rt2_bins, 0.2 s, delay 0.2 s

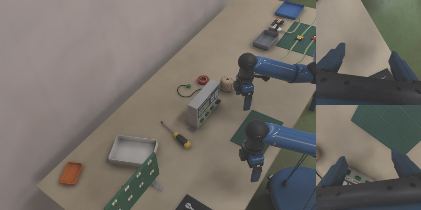R 430 -255 132, 0 0 -100, 0 100 0, 94. L 523 97 132, 0 0 -100, 0 100 0, 94. Base. Camera 859 733 1218, -3 -70 -72, -98 15 -11

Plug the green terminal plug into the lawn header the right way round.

0 128 128 128 128 128 128 0 128 128 128 128 128 128 0 134 108 147
